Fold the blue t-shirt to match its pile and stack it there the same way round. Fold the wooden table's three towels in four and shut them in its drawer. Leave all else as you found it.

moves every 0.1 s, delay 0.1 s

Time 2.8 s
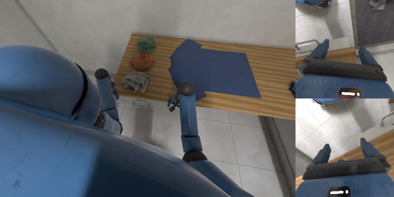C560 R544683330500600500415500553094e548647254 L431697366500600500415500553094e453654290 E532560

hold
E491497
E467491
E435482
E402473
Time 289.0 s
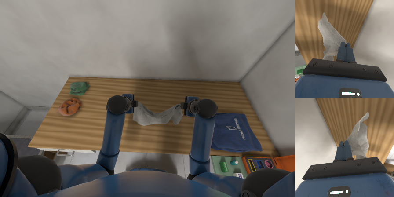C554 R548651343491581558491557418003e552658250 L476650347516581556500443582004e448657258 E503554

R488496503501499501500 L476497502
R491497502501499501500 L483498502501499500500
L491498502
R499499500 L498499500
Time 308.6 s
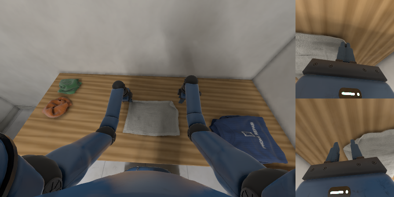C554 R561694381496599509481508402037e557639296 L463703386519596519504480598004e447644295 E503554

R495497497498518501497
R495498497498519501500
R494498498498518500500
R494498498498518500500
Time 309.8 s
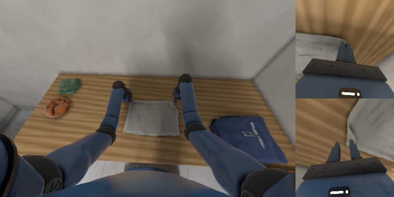C554 R554693379500600504413502450031e553639297 L463703386519596519504480598004e447644295 E503554

R495501499498519500500
R495501500498519500500
R495501501499518499500
R495502501499518499500
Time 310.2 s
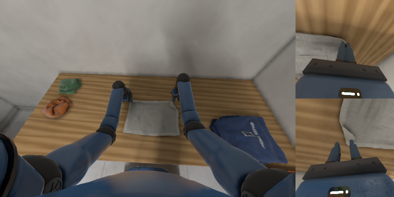C554 R552693379501600501403501477031e552638298 L463703386519596519504480598004e447644295 E503554

R495502501499519499500
R495502501500519499500
R495504501500518499500
R495504501499518500500
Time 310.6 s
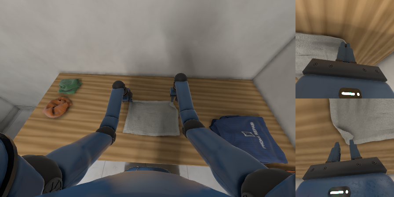C554 R549694380503600500400503505031e550637300 L463703386519596519504480598004e447644295 E503554

R495504502499519500500
R495505502500519499500
R495505502500518498500
R495505502500517499500
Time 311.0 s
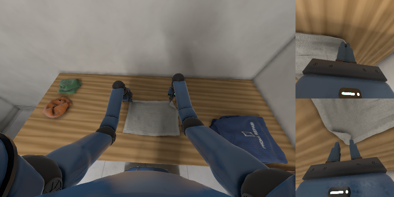C554 R547697381504600498406504534031e549635302 L463703386519596519504480598004e447644295 E503554

R496504502500516499500
R497504502500513499500
R498503502500509499500
hold
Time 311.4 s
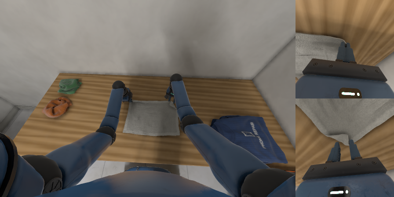C554 R546699382505600497416506553031e548633304 L463703386519596519504480598004e447644295 E503554

R499500499500501500500
hold
hold
R500503499
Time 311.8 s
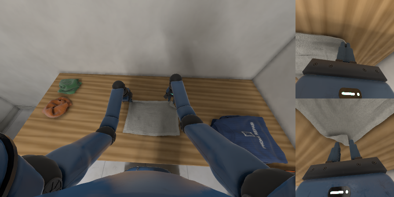C554 R545699382505600497417506555031e548633304 L463703386519596519504480598004e447644295 E503554

R500507499
R499512498
R499515498
R499517498
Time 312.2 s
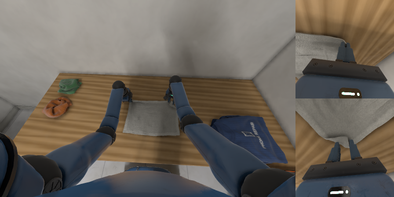C554 R545703381505600497417506555031e547633304 L463703386519596519504480598004e447644295 E503554

R499517499
R499513500
R500508500
R500504500
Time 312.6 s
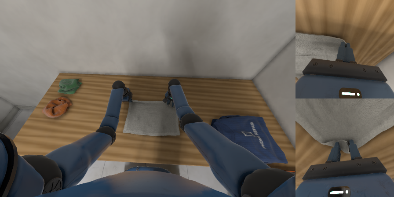C554 R545709381505600497417506555031e547632305 L463703386519596519504480598004e447644295 E503554

hold
hold
hold
R502501499500500500495
R503501498500500500490
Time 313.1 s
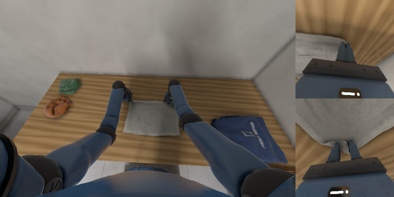C554 R545710381505600497417506555031e547631306 L463703386519596519504480598004e447644295 E503554

R503501497500500500490
R503501497500500500490
R503501497
R503501498500500500490
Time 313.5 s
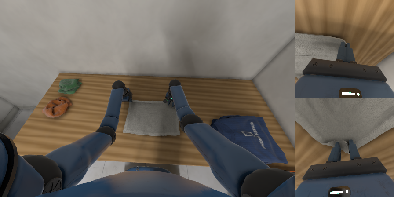C554 R546710380505600497417506555022e548632305 L463703386519596519504480598004e447644295 E503554

R503501498500500500490
R503501498500500500494
R503502497499500500494
R503503496
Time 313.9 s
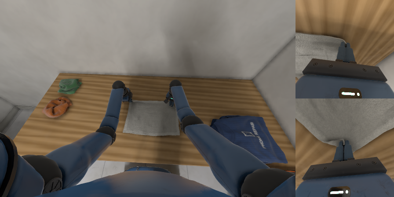C554 R547710380505600498417506555006e548633304 L463703386519596519504480598004e447644295 E503554

hold
hold
hold
R501499499500497501500 L500499500
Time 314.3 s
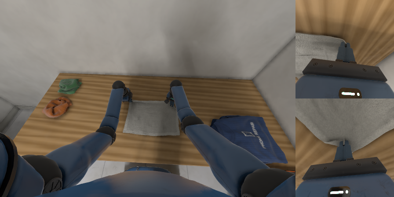C554 R547710380505600497417506555004e549633304 L463703386519596519504480598004e447644295 E503554

R502495500501493502500 L500498500
R502491502502489502500 L500497499
R502488504503486502500 L500496499
R502487503503484502500 L500495498
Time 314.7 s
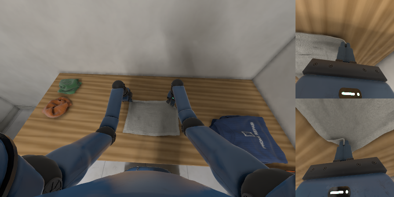C554 R548707380503600500410503544004e549635302 L463702386519596519504480598004e447644295 E503554

R503487503502483502500 L500495498
R503488502502483502500 L500495499
R503490501502483501500 L500495499
R503492500502482501500 L500495499
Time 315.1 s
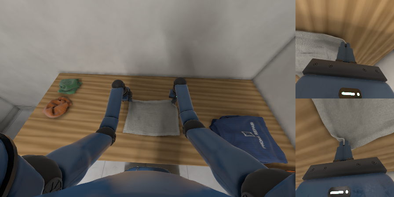C554 R549702381500600504402499520004e551637300 L463700386519596519504480598004e447645295 E503554

R503492499502482500500 L500495498
R503492499502483500500 L499495498
R503492499502483500500 L499495498500500501500
R503493499502482500500 L499495498501500501500
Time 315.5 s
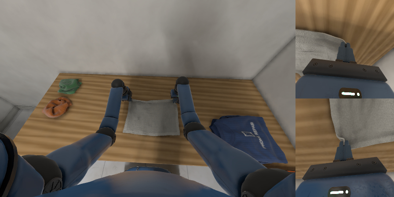C554 R551698381498600506400498493004e552639298 L463697385519596519504480598004e447645294 E503554

R503494499502482500500 L500495497
R503493499503483499500 L500494497
R502493499503483499500 L500494498500500500500
R502494498502482499500 L500494498
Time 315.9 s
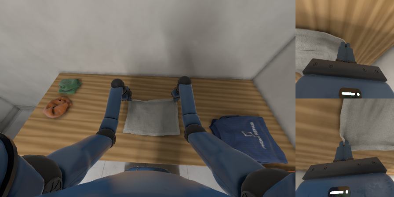C554 R552695381496599510406500467004e552640295 L463695384518596520504479598004e447646293 E503554

R502494498503482499500 L500494497501500500500
R501493497503483499500 L500494496
R501493496503483499500 L500494496
R501494495504482499500 L499494496500500500500
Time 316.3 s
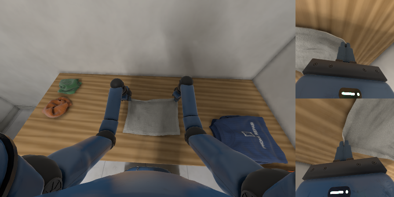C554 R552692380495599513418503443004e553642293 L463693383518596521504478597004e447647291 E503554

R501494495504482499500 L499494495
R501493494504483499500 L499493494501500501500
R501494492504483498500 L500493494
R501494491504483498500 L500493493501500500500
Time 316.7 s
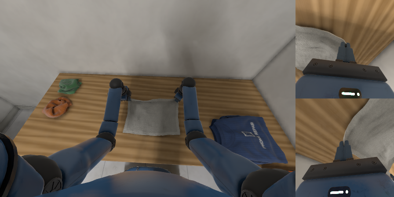C554 R553690377493598517437508423004e554644289 L462690381517596523504476597004e447648289 E503554

R500493491504483498500 L499493492
R500492489505483498500 L499492491501500500500
R500492486505483498500 L499492488
R500492483506484498500 L499492484502500500500
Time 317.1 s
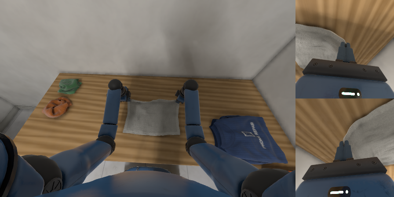C554 R553687373491597522459516410004e554648283 L462687377517596524504475597004e447649286 E503554

R500491480506484498500 L498491482
R499491478505485498500 L498491480502500501500
R499492479505486498500 L498492480502499501500
R500494482504489498500 L499494483
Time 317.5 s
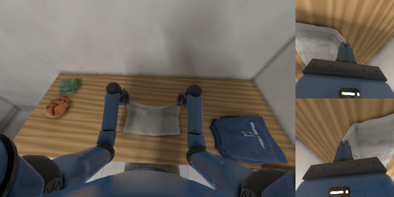C554 R553683364488595528482525405004e554652274 L461683369516595527504472596004e446653279 E503554

R500495487503492498500 L499495488501500500500
R500498493502496499500
L500500498
L500500500
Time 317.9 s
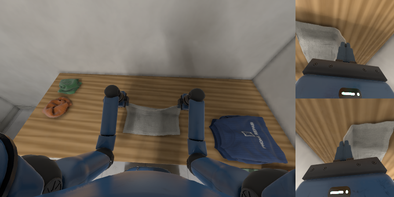C554 R553681359487594531492530405004e554654267 L461681365516594529503471596004e446654273 E503554

hold
hold
R499499500500499500500
hold
hold
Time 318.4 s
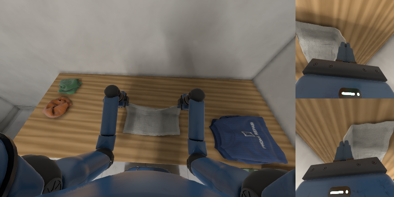C554 R553681359487594530492530405004e554654267 L461681365516595528503471596004e446654273 E503554

hold
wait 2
R500500494 L499500494501500500500
R500501488 L499501487
R500503482501501499500 L498503479501500501500
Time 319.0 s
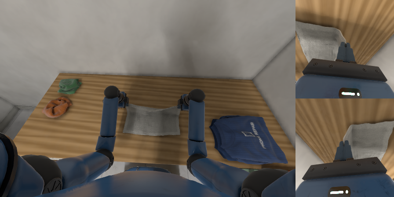C554 R552682357487594530493529405004e554655266 L461682363516594529503470595004e446655272 E503554

R499504477502501499500 L497504474501500501500
R499506473502500499500 L497506471502500501500
R499508472 L497508471
R499510473501500499500 L497510471502500500500
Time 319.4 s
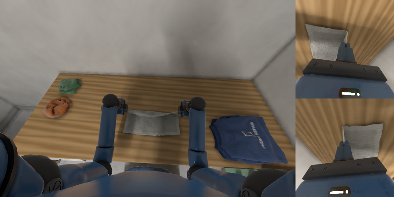C554 R552684347488594532492532405004e553657256 L460684351515594531504468595004e445657261 E503554

R499511473502500499500 L498511472
R499514473 L498514472501500500500
R499516473501500500500 L498516473502500500500
R499517473501500500500 L498517474
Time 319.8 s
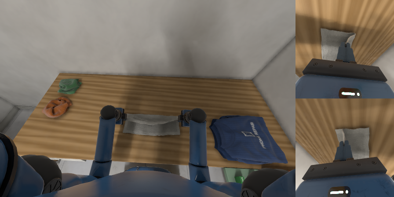C554 R552690335489593534493534406004e552658241 L458690339515593533503466594004e444658245 E503554

R499518473502500500500 L498518473502500500500
R499519472502500500500 L499519472
R499519473502500500500 L499519474502500500500
R499520484 L499520484
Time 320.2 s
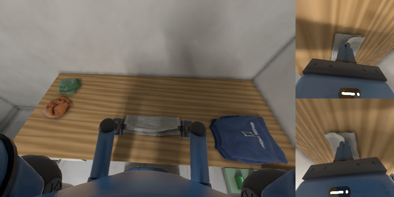C554 R551698323489592537492536407004e550657225 L458698327515592535503464593004e443656230 E503554

R500520496 L499520496
R500518505 L500518506
R500514509 L501514510
R500508507 L501507506
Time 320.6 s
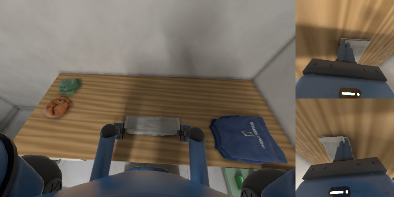C554 R551706322489592537492537407004e550656220 L458706326515592536503463593004e442655225 E503554

L500502501
hold
hold
hold
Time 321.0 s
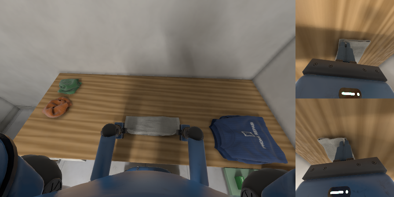C554 R551707323489592537492537407004e550656222 L458707327515592536503463593004e442656226 E503554

hold
R500497496500500500519 L499498496500500500518
R501493491500500500525 L498494491500500500524
R503486487 L497487487
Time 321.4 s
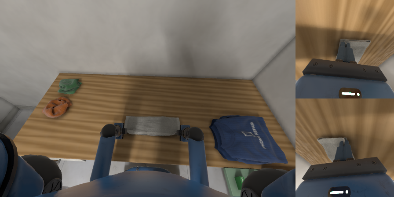C554 R551706321489592537492537407004e550656220 L457706325515592536503463593004e442655225 E503554

R504480485500500500527 L495479487500500500526
R505477487498500500500 L493476488498500500500
R505476490496500500514 L493476491497500501500
R506475493494500500500 L494475494494500501500
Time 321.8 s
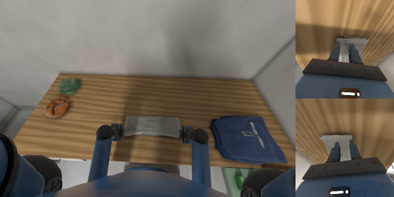C554 R553697316489593536492535407031e548655217 L455697321515593534503465594030e443654222 E503554

R506475495493499500500 L494475495493500500500
R505479497493499501500 L494479497493500500500
R504485497495500501500 L496485498495500500500
R502492499497500500500 L498492499497500500500
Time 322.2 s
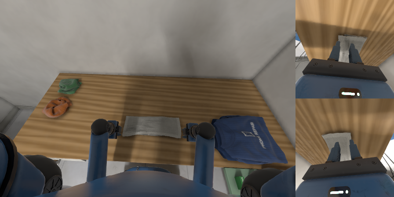C554 R555688314488596527493526404031e548656222 L452688318514596526504474596030e444656226 E503554

hold
hold
hold
R500500500
B500503501
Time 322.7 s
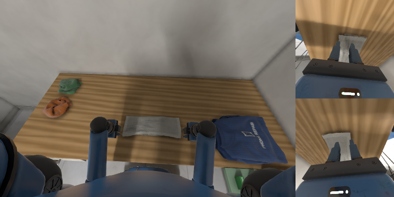C554 R555686314488596525493525403031e549657225 L452686318514596524504475597030e444656228 E503554

B501509501
B501516502
B502522504
R497499500 B502528505
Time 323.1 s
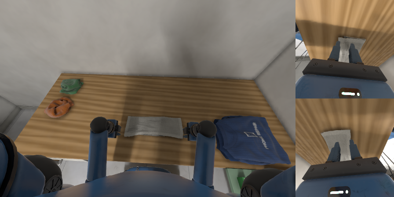C554 R555687314488596525493525403031e549657225 L451686318514596524504475597030e444656228 E503554

B503534505
B503539506
B503543507
B503547508
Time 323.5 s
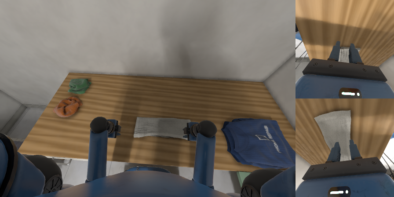C554 R555686314488596525493525403031e551657224 L452686318514596524504475597030e446656228 E503554

B504552509
B504556509
B504558509
B504560510
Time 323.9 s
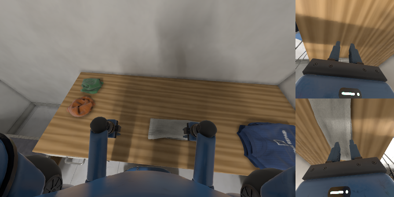C554 R555686314488596525493525403031e551657224 L452686318514596524504475597030e447656228 E503554

B505561510
B505562510
B504563510
B504562511
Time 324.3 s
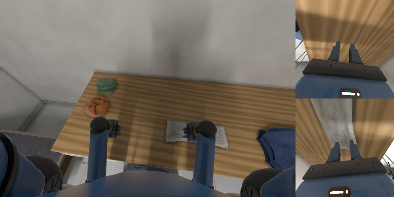C554 R555686314488596525493525403031e552657224 L452686318514596524504475597030e447656228 E503554

B504561511
B504560510
B504557509
L501499500 B504554509
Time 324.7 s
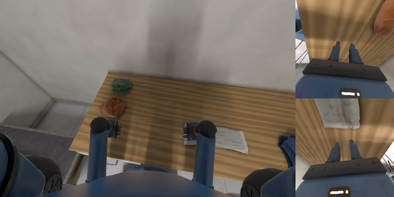C554 R556686314489596525493525403031e552657224 L452687318514596524504475597030e448656228 E503554

B504551508
B504547507
B503542507
B503537507
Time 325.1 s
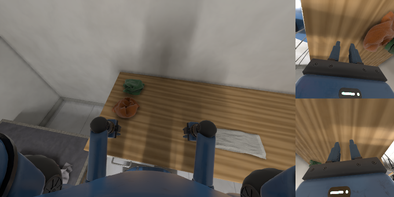C554 R556686313489596525493525403031e551657224 L452686318514596524504475597030e447656228 E503554

B502532506
B502526504
B502520503
B501514502
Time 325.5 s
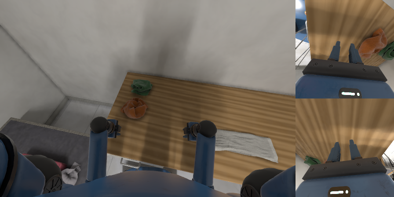C554 R556686314489596525493525403031e551657224 L453686318515596524503475597030e446656228 E503554

B500507501
hold
hold
hold
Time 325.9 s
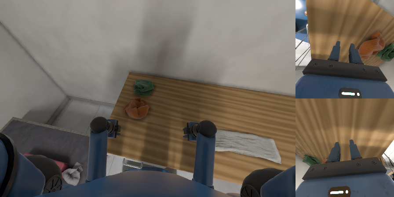C554 R556686314489596525493525403031e549657225 L452686318514596524504475597030e445656228 E503554

hold
hold
hold
hold
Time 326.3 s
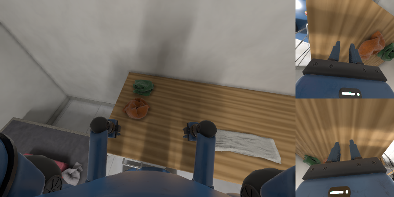C554 R556686313488596525493525403031e549657225 L452686318514596524504475597030e444656228 E503554

hold
hold
R493500506500502502500 L494500508499500498503
R485500513500504503503 L486500517498499496500
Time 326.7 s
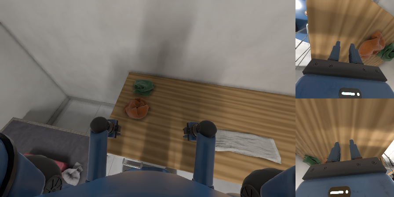C554 R555686314488596525492524403031e548657225 L452686318515596524504476597030e444656229 E503554

R478501521499506504500 L480500526497499494500
R473502527499508506504 L476501533495499492500
R469503530498508508500 L476502537495498492500
R467504532498508509500 L479501537495498492503
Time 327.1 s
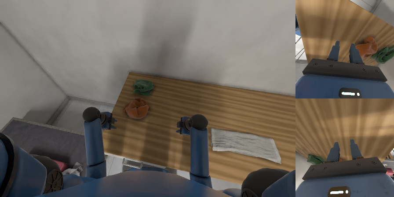C554 R545687324483595525481522404035e551658232 L443687331524595519499481598033e445658243 E503554

R467504533499507509500 L485501535495500493500
R468505533499506508500 L491502534496500494500
R469507533498506508500 L497505532496500494500
R471509533498506509500 L501509531496501494500
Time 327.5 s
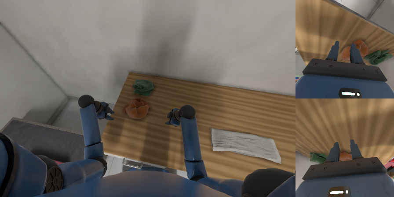C554 R530690338474593525469516406035e552658246 L437688346534593512497489599036e439657264 E503554

R471511534497505510500 L502513531496501495500
R472513534497504509500 L503515530497501496500
R474514532498503509500 L503516528497501496500
R477515528498502508500 L504517525497501497500
